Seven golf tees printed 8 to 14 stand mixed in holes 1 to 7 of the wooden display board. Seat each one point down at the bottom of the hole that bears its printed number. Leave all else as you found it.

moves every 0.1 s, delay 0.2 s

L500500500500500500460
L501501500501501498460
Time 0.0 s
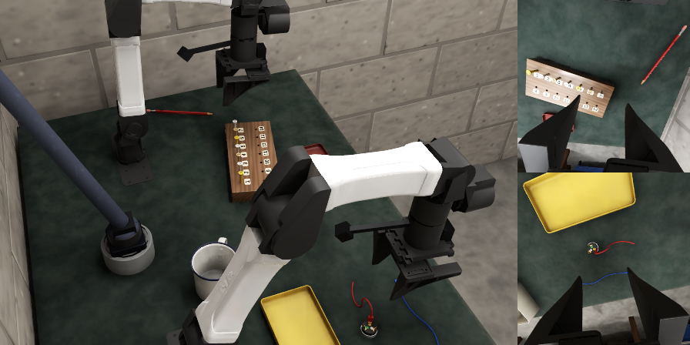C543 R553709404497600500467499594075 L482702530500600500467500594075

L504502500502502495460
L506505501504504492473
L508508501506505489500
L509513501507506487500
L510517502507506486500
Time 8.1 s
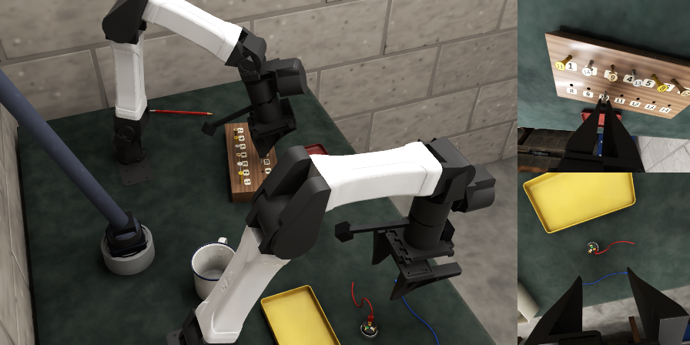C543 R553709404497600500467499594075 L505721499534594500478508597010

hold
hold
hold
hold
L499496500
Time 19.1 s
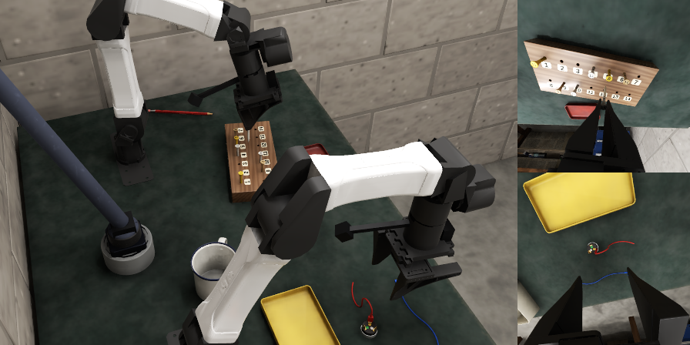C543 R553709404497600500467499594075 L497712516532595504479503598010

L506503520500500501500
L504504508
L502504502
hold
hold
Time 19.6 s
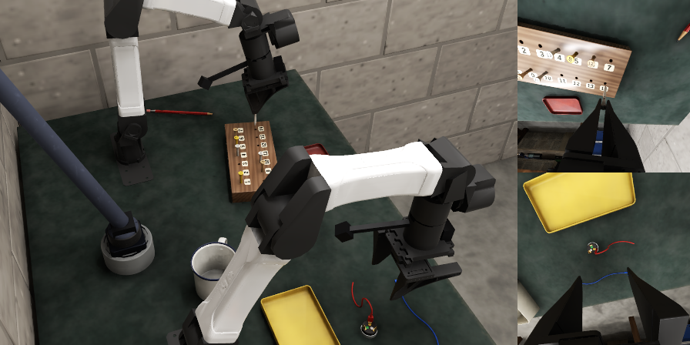C543 R553709404497600500467499594075 L501713531530595505479501598010

L500502500
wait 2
L499504499499500500500
L499506499499499500500
L499508499499499500500
L499509500
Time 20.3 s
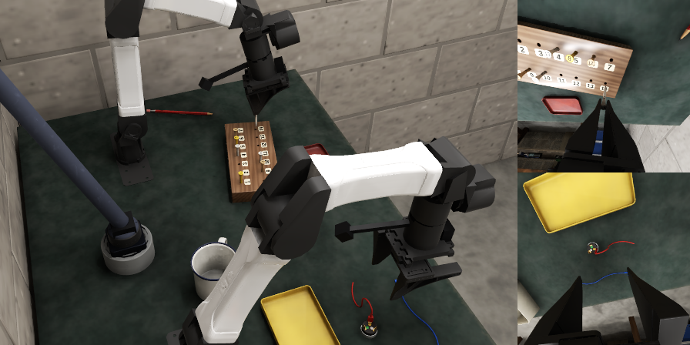C543 R553709404497600500467499594075 L501714531530595505479502598010

L499513500
L500516500
L500515500
L500512500
L500508500
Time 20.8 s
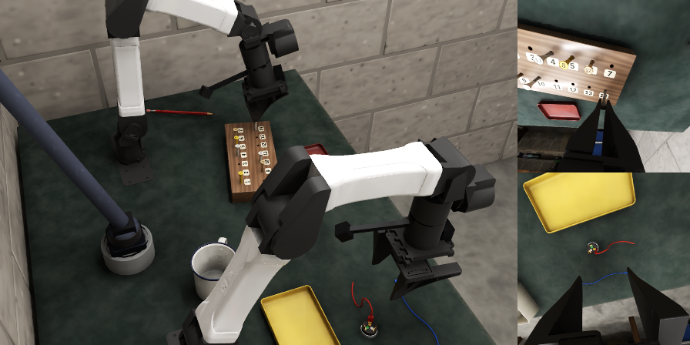C543 R553709404497600500467499594075 L501720531530595505478502598010

hold
hold
L500503500499500500512
hold
hold
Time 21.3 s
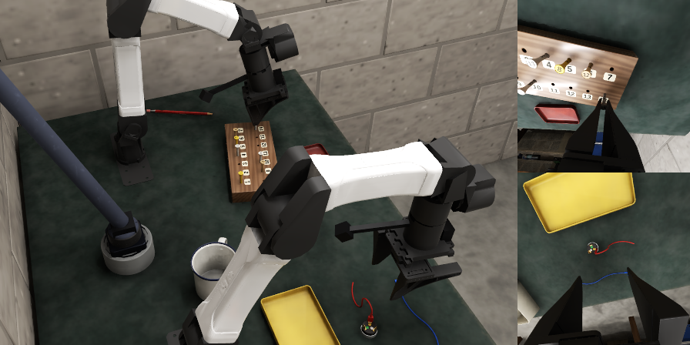C543 R553709404497600500467499594075 L501722531530595505478502598014

hold
L500499500
L500494500
L500489499
L501484500
L498484498
L494486492501500498500
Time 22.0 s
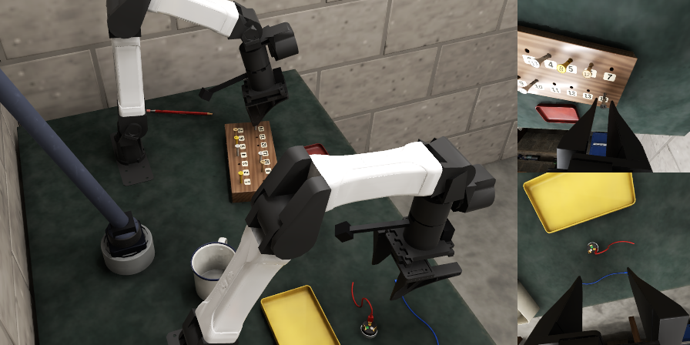C543 R553709404497600500467499594075 L501720530530595504478503598022

L487491487
L479495482501501498500
L476499481
L479502484501500499500
L487504489
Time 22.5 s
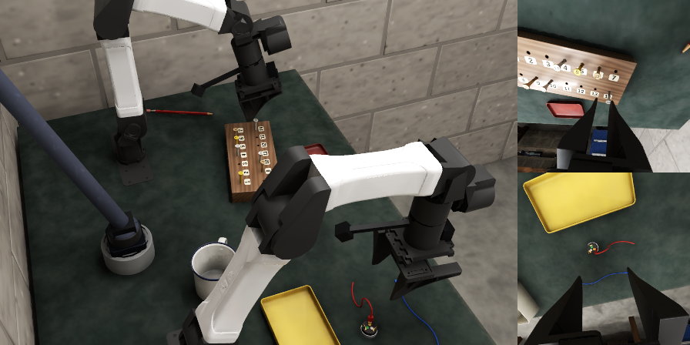C543 R553709404497600500467499594075 L496715526532595505478502598022

L492505494
L497504498
hold
L501501500
hold
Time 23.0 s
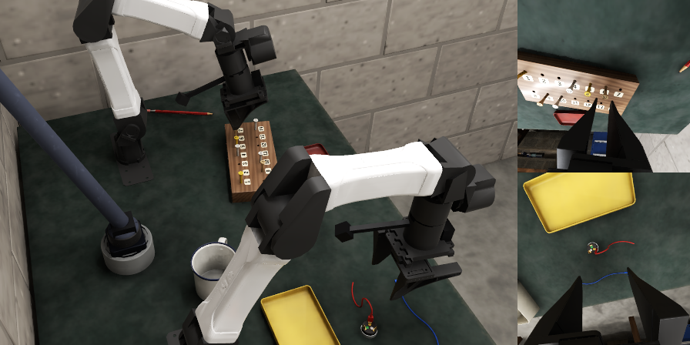C543 R553709404497600500467499594075 L489716521532594506478502598022

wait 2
L499507500
L499513500
L499514501
L500510501
L500506500
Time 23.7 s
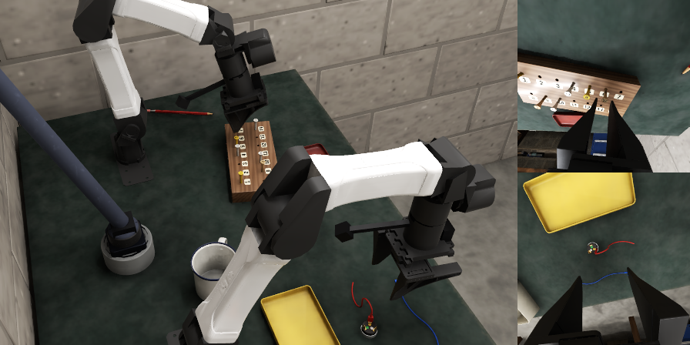C543 R553709404497600500467499594075 L489720521533594505478502598022

L500504500
hold
L499502501500500501486
hold
hold
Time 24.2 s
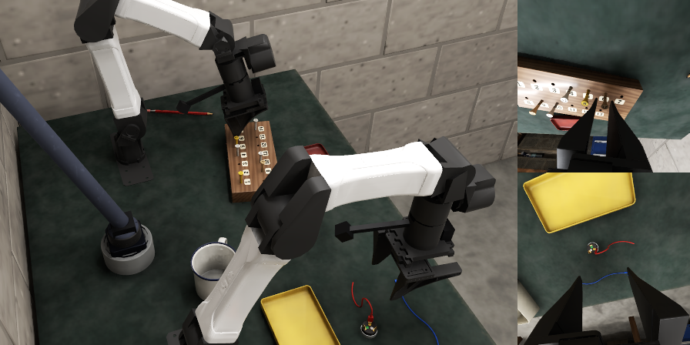C543 R553709404497600500467499594075 L489721521533594505478502598022

hold
hold
L499501500500500501497
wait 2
L500494500
L500486500
L500478500
L501477499
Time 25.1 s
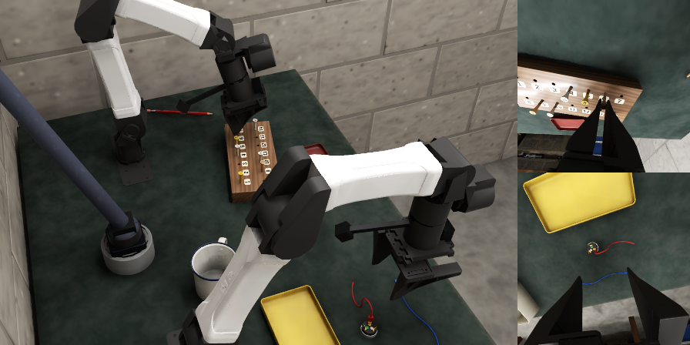C543 R553709404497600500467499594075 L489719521532594505478502598010

L506482496500500499500
L513489492
L522495489498500500500
L527498487497500501500
L525501488
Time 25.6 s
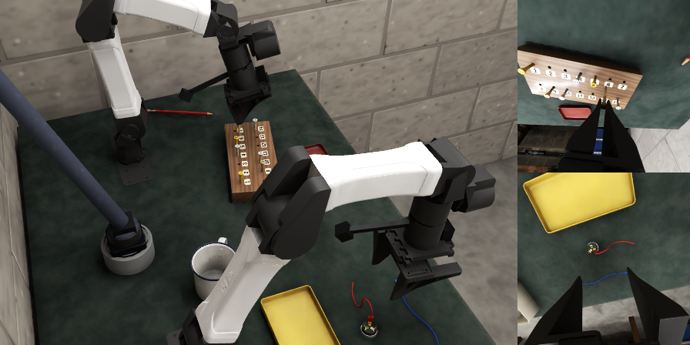C543 R553709404497600500467499594075 L493712519533594505479503598010

L519503490498500501500
L511504495
L506504498
L503503499
hold
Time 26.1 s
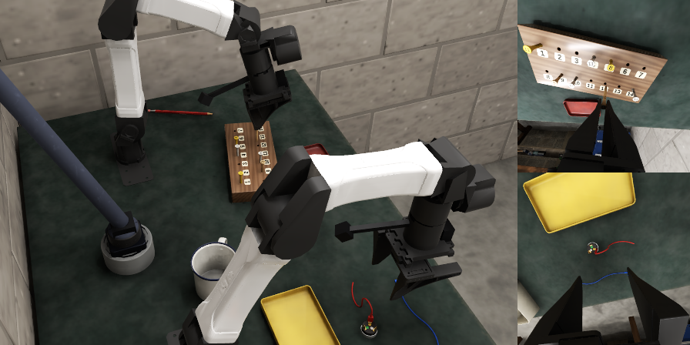C543 R553709404497600500467499594075 L502713515532595502478506597010

hold
hold
L502503499499500500500
L502505499499500501500
L501508498
L500509499
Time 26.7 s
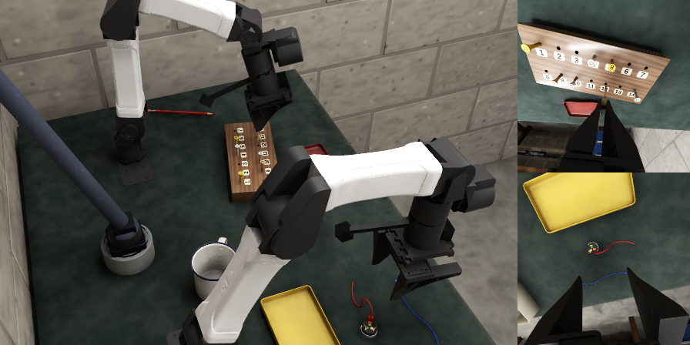C543 R553709404497600500467499594075 L503714515532595501478506597010

L500513500
L499516499
L499516500
L500512499499500500500
L500507500
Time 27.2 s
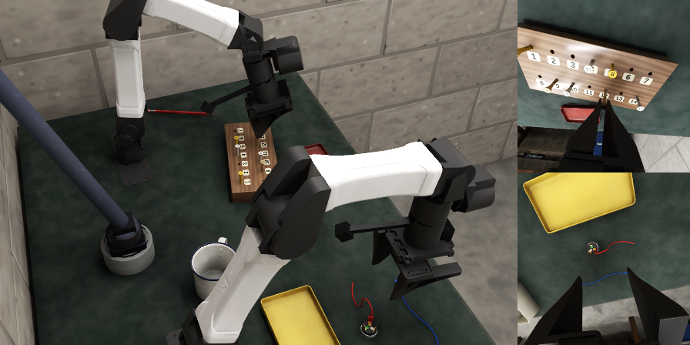C543 R553709404497600500467499594075 L503720515531595501478506597010

hold
hold
hold
L500503499499500500512
hold
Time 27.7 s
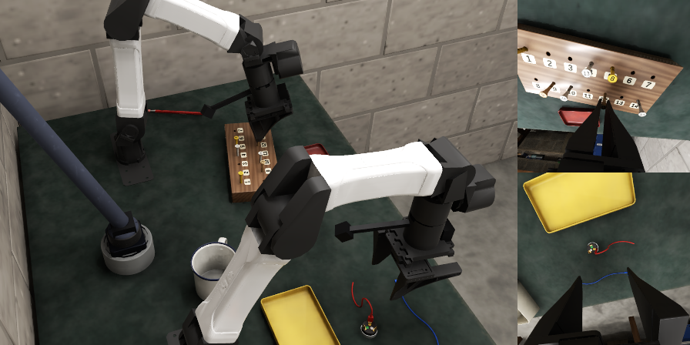C543 R553709404497600500467499594075 L503722515531595501478506597010

hold
L500501500500500501500
L500499500
L500493501
L501488500
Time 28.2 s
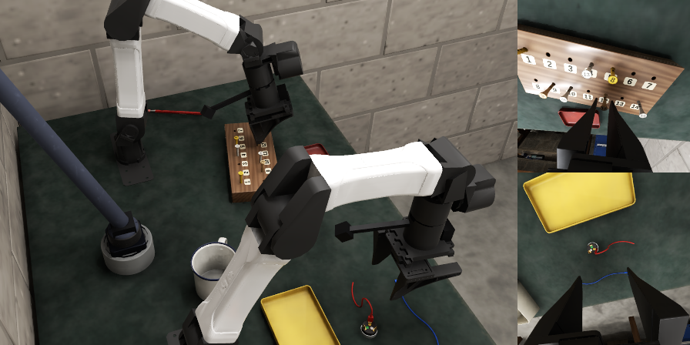C543 R553709404497600500467499594075 L502722514530595501478506597022

L501484499
L495485500500500499500
L485487500502500498500
L476491498503500497500
L471498496503500498500
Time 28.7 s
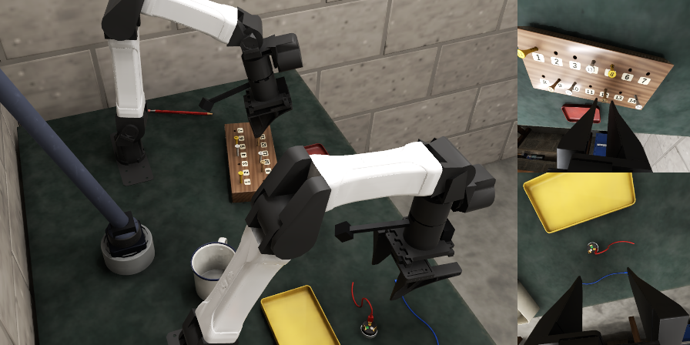C543 R553709404497600500467499594075 L501717514530595501478506597022

L475503497502500499500
L485505499
L494503499501500499500
L499502499
hold
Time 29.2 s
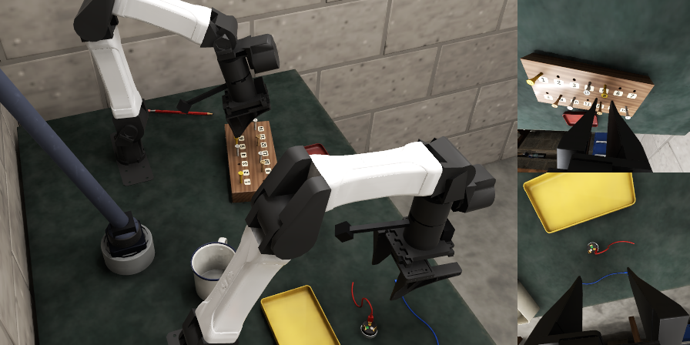C543 R553709404497600500467499594075 L490716513533594505478503598022

hold
L500500500
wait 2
L500506500
L500512500500499500500
L499513500
L500510500
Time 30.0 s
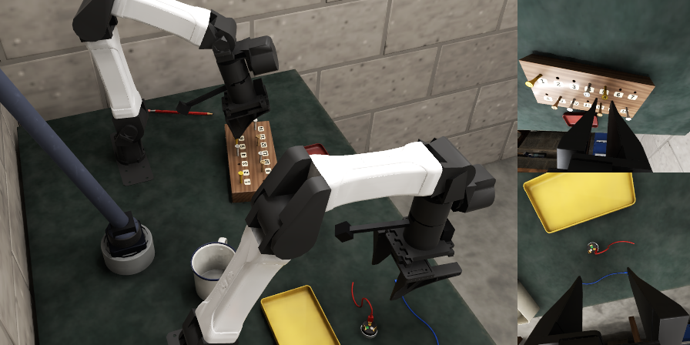C543 R553709404497600500467499594075 L490717513533594505479503598022

L500507501
hold
hold
L500501500500500501486
hold
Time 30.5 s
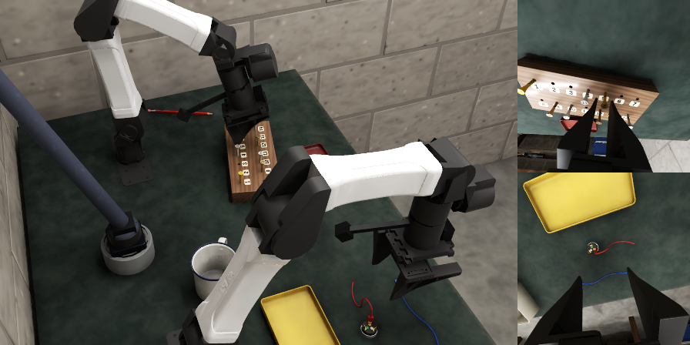C543 R553709404497600500467499594075 L490721513533594505478503597022

hold
hold
L499501500501500500497
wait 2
L500494501
L500486501
L500478500
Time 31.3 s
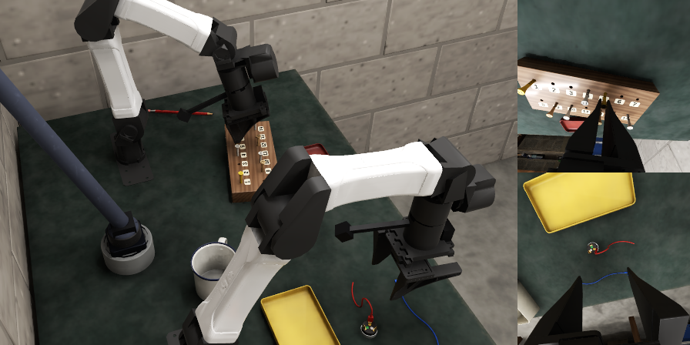C543 R553709404497600500467499594075 L490721513533594505478503597010

L501476499
L509482494500500499500
L518490486499500499500
L520496470498500500500
L518499454497500501500
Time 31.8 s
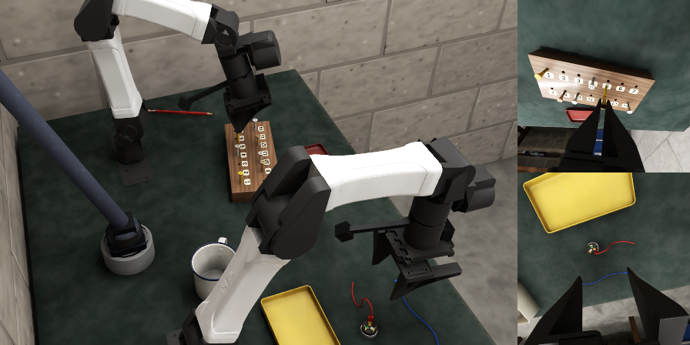C543 R553709404497600500467499594075 L493713511533594504478503597010

L515500444497501502500
L513501446497501502500
L515502458
L517503471499500501500
L514503485
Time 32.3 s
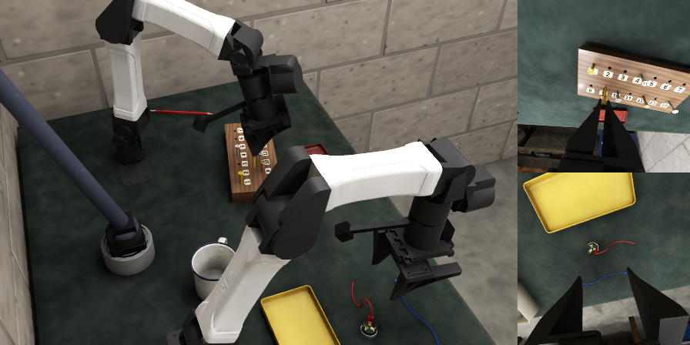C543 R553709404497600500467499594075 L502713486532595499478509597010

L507504495500500501500
hold
L500502499
L500501499
hold
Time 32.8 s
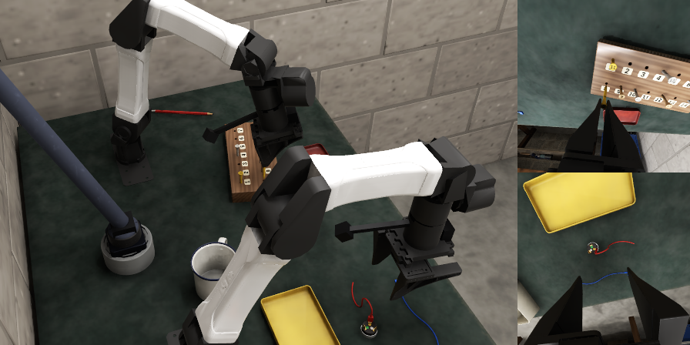C543 R553709404497600500467499594075 L506714482531595498479509597010

hold
L500503500500500501500
L499505500500500502500
L499507499
L499509499
L499513500
L500516501
L499516499499500501500
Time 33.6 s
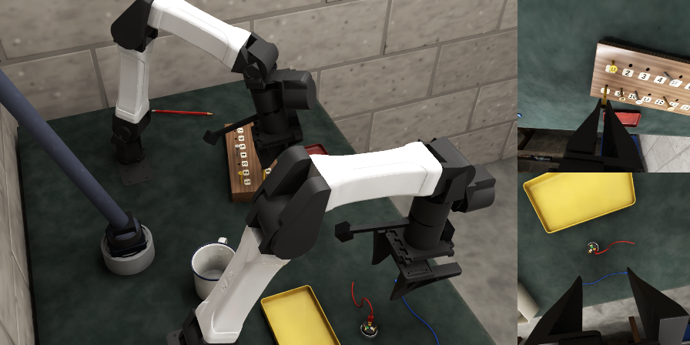C543 R553709404497600500467499594075 L505716482530595498479509597010

L499513499
L499508499
hold
hold
L499502500500500501512
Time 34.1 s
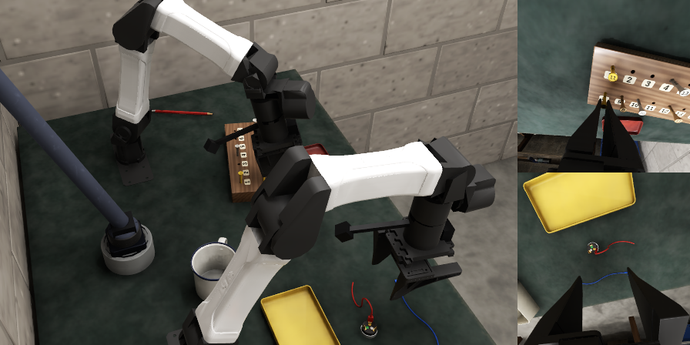C543 R553709404497600500467499594075 L506721483530595498478509597010

hold
L500502500
hold
L500500500
L500490499
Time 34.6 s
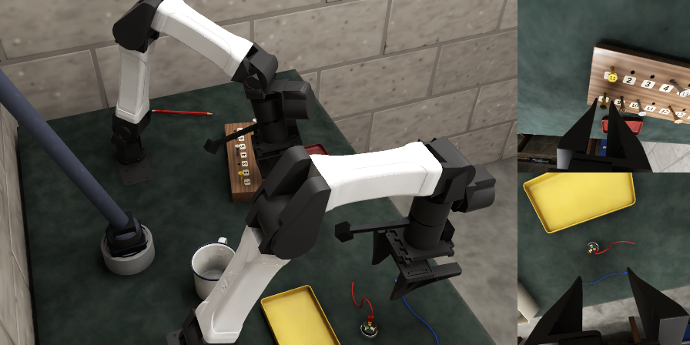C543 R553709404497600500467499594075 L505722482530595498478509597022

L499480498
L496479499500500499500
L489486499500500498500
L480492498501500497500
L474497498502500497500
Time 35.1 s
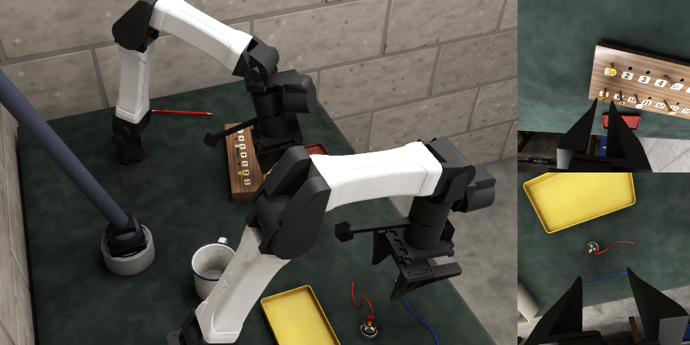C543 R553709404497600500467499594075 L505716482530596498478508597022

L475500498502500498500
L480503498502500498500
L488503498
L494504499
L499503500
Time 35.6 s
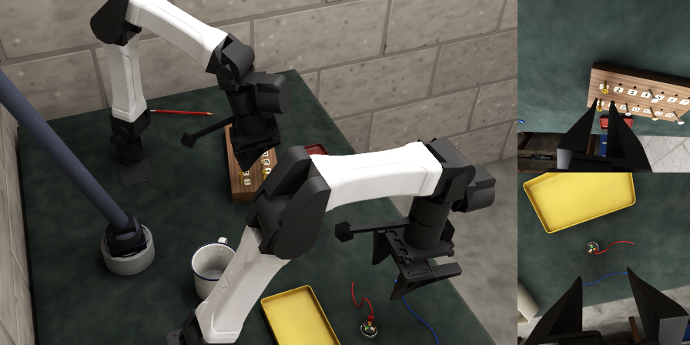C543 R553709404497600500467499594075 L494715481533595501478506597022

L500502500
hold
L500500500
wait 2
L500506500
L499512500
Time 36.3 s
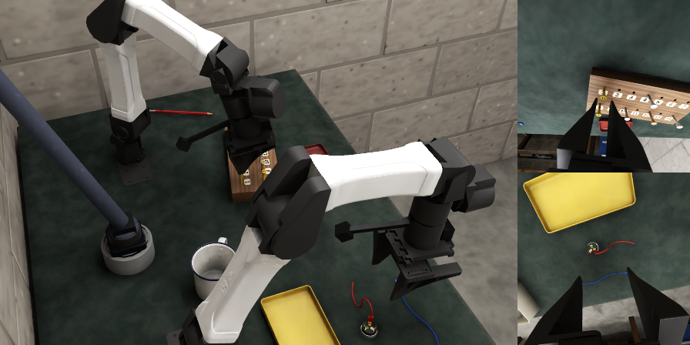C543 R553709404497600500467499594075 L492717481533594501479506597022

L499513500500499500500
L500510500
L500506500500500500500
hold
hold
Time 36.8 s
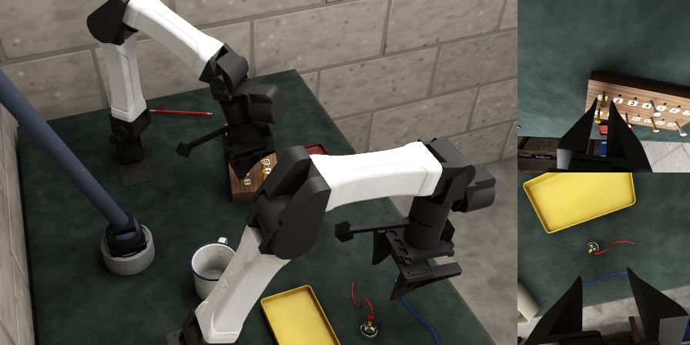C543 R553709404497600500467499594075 L492721481534594501478507597022

L500502500500500500486
hold
hold
hold
L500501500500500501497
